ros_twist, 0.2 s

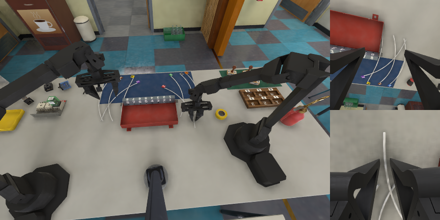R 239 -256 10, -20 4 -98, 15 99 1, 17. L 328 136 214, -2 1 -100, 2 100 1, 66. Camera -91 -16 654, 55 -13 -83, -23 -97 0

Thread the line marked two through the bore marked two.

right_twist: {linear: {x: -0.001, y: -0.008, z: -0.001}, angular: {x: -0.01, y: 0.01, z: 0.00}}
right_gripper: {position: 0.003}
left_twist: {linear: {x: 0.000, y: 0.000, z: 0.000}, angular: {x: 0.00, y: 0.00, z: 0.00}}
left_gripper: {position: 0.066}
